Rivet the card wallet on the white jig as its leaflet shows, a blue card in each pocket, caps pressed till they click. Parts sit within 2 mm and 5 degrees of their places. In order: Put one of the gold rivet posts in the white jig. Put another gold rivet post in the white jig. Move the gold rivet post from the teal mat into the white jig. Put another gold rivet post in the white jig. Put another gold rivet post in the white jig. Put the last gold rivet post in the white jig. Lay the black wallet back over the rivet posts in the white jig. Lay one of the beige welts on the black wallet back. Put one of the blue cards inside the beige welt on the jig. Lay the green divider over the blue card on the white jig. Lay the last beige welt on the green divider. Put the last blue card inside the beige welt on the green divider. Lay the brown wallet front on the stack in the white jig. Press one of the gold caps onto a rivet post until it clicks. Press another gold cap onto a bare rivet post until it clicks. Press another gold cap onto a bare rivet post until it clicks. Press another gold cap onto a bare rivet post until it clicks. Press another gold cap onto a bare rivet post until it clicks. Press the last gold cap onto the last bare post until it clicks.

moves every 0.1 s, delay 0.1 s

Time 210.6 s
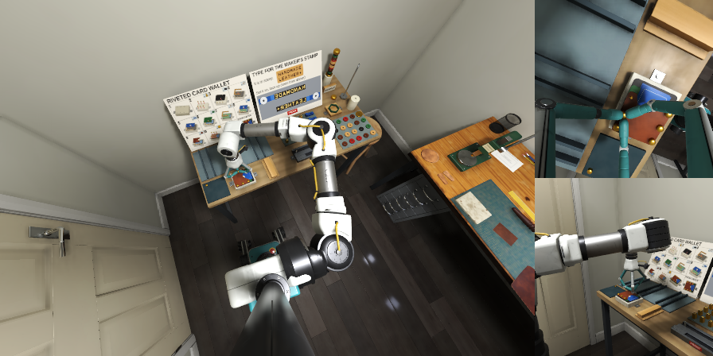C569 R462736350500600500529500404006t500491666i509505667m492505667e549643347

hold
R500499498
R500500497m506499497
R500501498t500501500i494498496
R499502498
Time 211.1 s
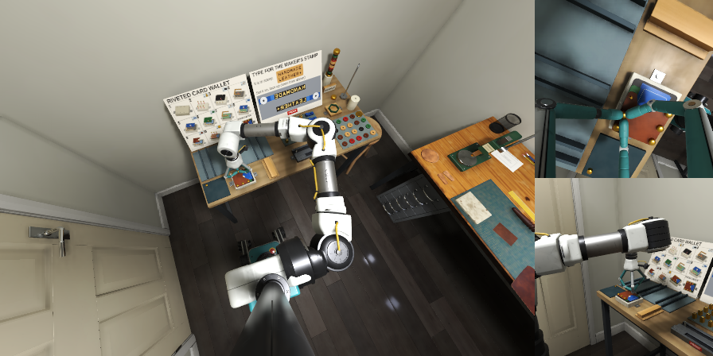C569 R462736350500600500529500404006t500491666i508505667m491505667e549643347

R499502499
R499503499
R500503499
R500503498
R500502498
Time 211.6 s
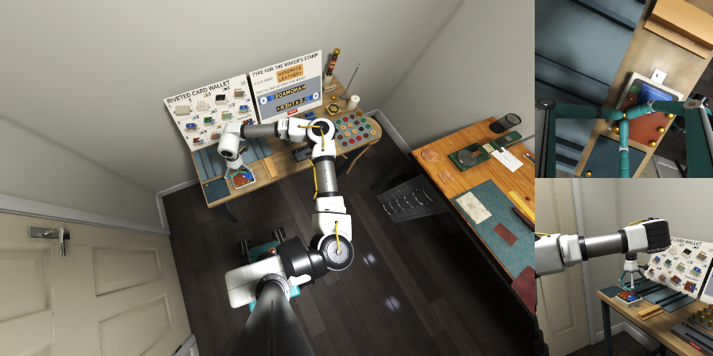C569 R462737350500600500529500404006t500491667i508505667m491505667e548643347

hold
R500502499
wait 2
R500503499
R500505499
R500507499
R500508498
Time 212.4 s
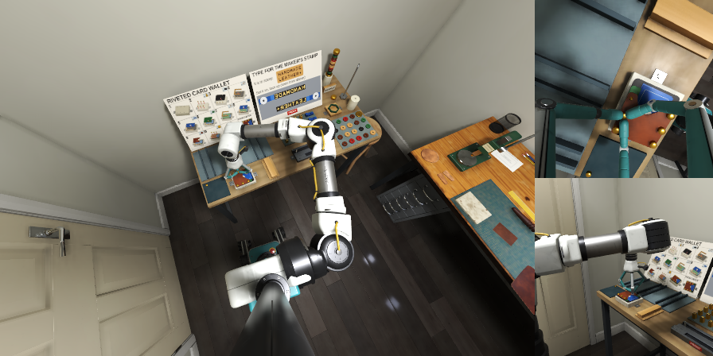C569 R462738350500600500529500404006t500492666i509505666m492505666e548644347

R500508498
R500509498
hold
hold
R500506498t500500501i495499499m504499499
